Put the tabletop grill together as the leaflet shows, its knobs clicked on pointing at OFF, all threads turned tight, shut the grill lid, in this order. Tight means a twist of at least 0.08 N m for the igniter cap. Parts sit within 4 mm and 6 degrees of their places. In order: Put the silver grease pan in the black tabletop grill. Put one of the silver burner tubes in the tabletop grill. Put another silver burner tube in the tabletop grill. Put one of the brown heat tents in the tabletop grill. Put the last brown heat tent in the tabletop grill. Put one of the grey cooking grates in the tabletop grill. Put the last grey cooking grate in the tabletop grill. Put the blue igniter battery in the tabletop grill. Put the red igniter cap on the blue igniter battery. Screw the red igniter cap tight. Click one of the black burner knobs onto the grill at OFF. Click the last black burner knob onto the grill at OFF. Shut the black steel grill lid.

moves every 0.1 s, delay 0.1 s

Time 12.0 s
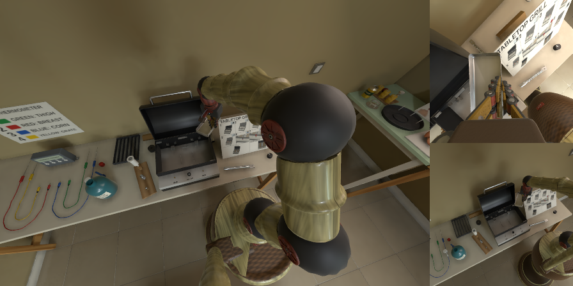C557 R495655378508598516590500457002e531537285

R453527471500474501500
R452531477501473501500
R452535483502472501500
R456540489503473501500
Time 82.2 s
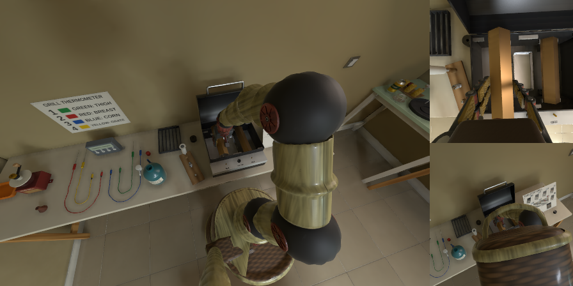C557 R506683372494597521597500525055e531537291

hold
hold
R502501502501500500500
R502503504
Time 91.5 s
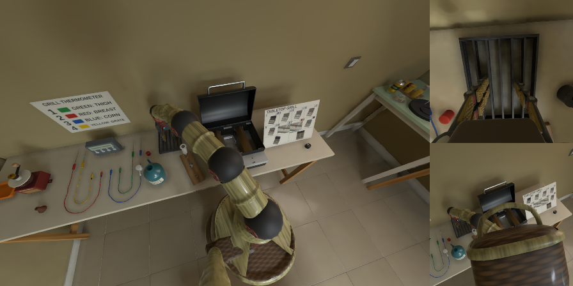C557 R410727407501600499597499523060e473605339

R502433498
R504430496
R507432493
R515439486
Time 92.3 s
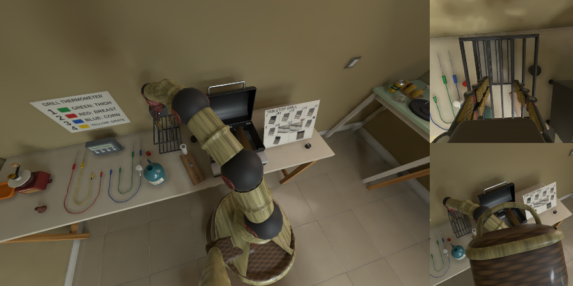C557 R419684398499600501597501523060e485569326

R546494456
R547494458
R548494459
R550492461
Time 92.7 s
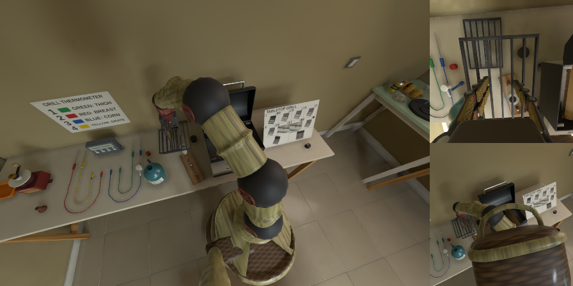C557 R438682381499600501597501523060e497554314

R553491465
R557490475499499499500
R560491486e529490486
R562495500498499499500
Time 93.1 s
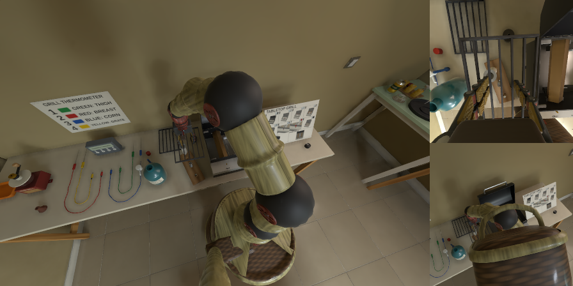C557 R459680367499600501597501524060e511544303

R562498510
R561500518
R559503521
R555503521501499499500
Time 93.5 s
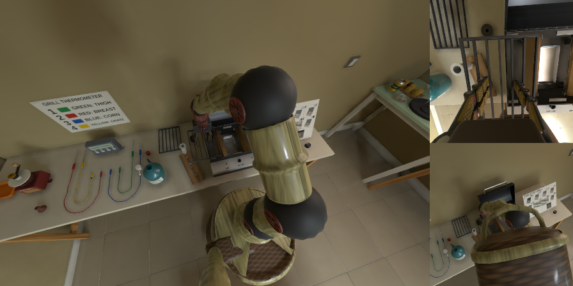C557 R484680370499600499597501525060e521541301

R548503519
R534506514
R520508509
R509505504
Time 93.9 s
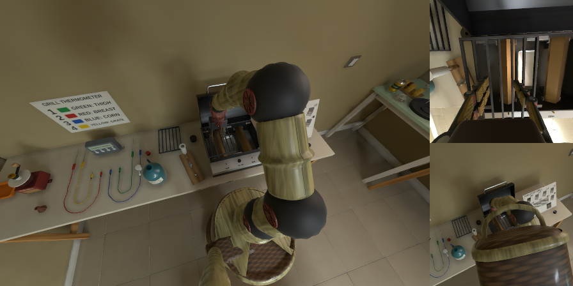C557 R502683378499600500597501525060e527542305

R503500501500500499500
hold
hold
R502501500
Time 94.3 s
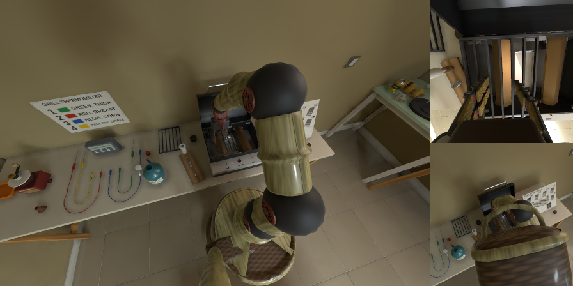C557 R505685379501600500597500525060e527543306

R504507501
R503510501
R502508501
R501508499
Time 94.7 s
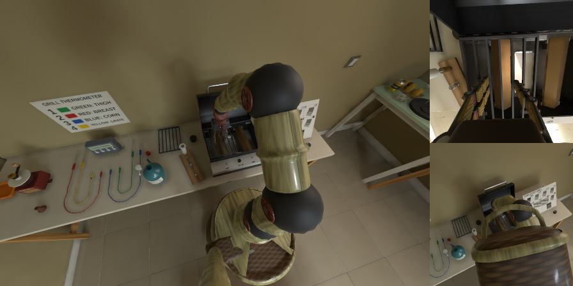C557 R505689380500600500597500526060e527544309

R501507499
R501503499
hold
R501498499
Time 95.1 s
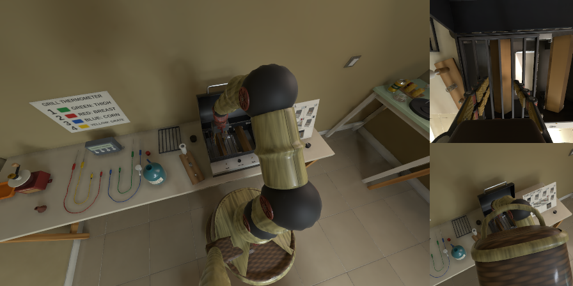C557 R505692380501600500597500525060e526546311

hold
R501497499
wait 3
R501499500500500500510
hold
hold
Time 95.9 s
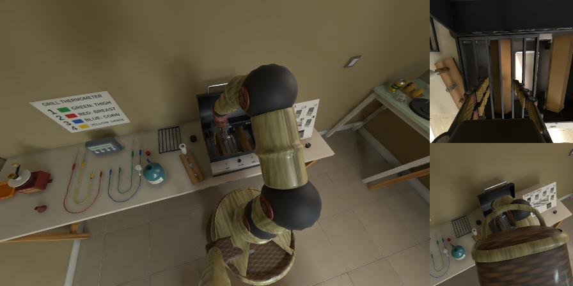C557 R505692380500600500597500526060e526546311

hold
hold
hold
hold
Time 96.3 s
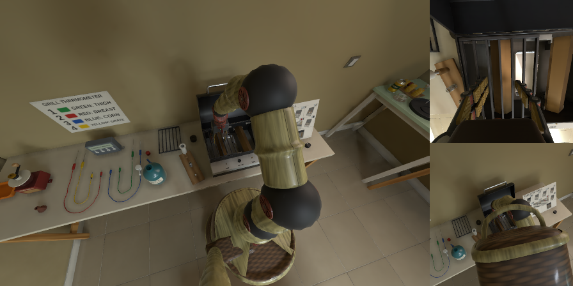C557 R505692380501600500597500526070e526546312

R502498498
hold
hold
hold
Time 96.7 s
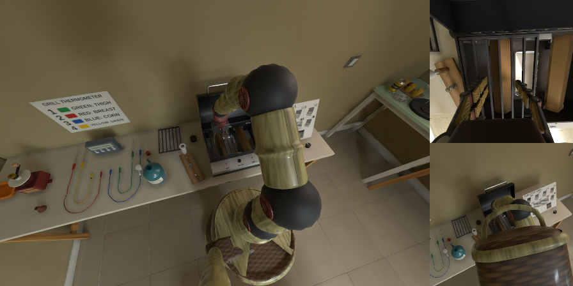C557 R505692380501600500597500526070e526546311

R499484499501500501497
R493471500502500502497
R475471503507500504497
R456483506511501505500
R444491511511501505500
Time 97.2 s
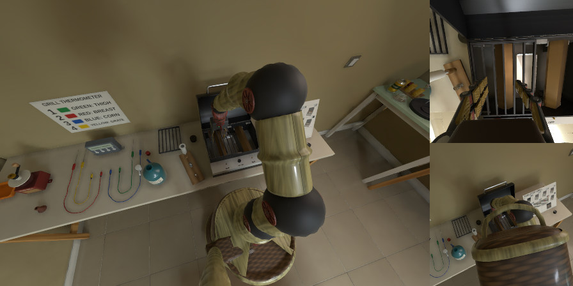C557 R500684380498600504597501525070e526542305

R440495514508500505500
R441497516505500504500
R442498517503500503500
R443498518
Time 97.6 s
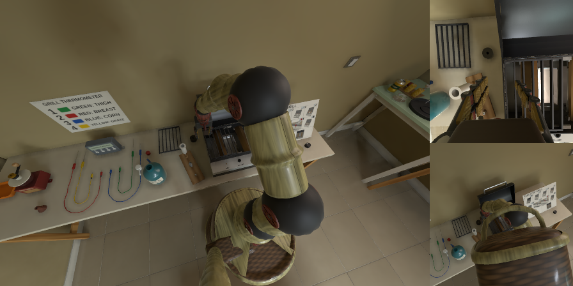C557 R479682385493599516597503525067e519544306

R443498518500500501500
R443499519498500500500
R443499520497500499500
R444500520496500499500
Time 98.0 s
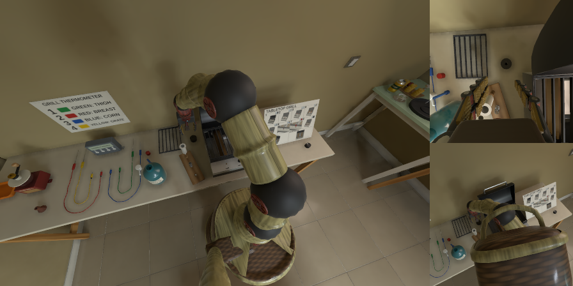C557 R452682393493598516597503524067e506550313

R445500521495500499500
R446502521495501498500
R447506520494501498500
R452519518495500498500
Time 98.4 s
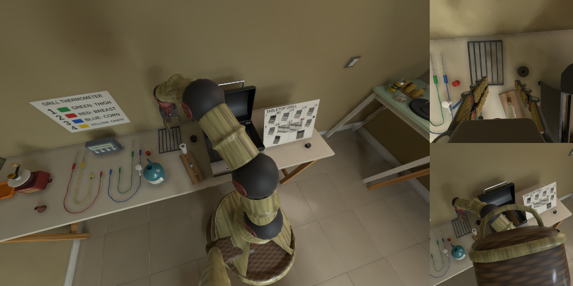C557 R428683402497600508597501524067e491563324

R459533516495500499500
R472547511497500500500
R483553507499500500500
R493552502500500501500
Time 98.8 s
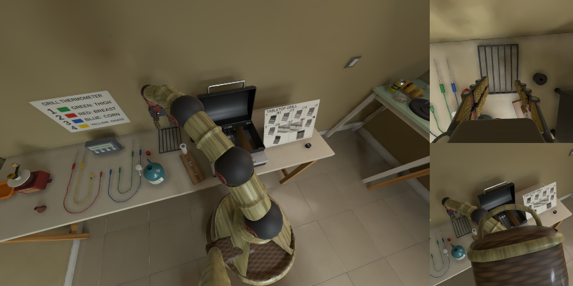C557 R411696408501600500597499523067e477586335

R498546500
R502536499
R503526499
R502512499
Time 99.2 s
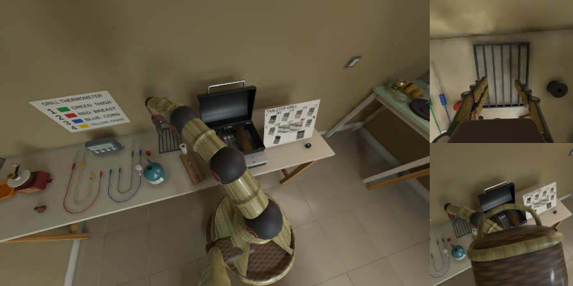C557 R408716409500600500597500523067e473599339

R502503499
hold
R502498499500500500500
hold
